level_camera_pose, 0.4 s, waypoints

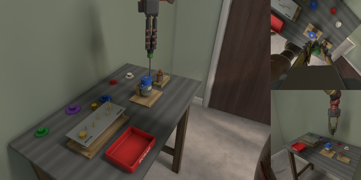R 53 283 797, 0 100 0, -11 0 99, 33. Camera 550, -2 55 84, 100 3 0
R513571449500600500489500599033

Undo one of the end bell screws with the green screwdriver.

R513571450500600500574500567000
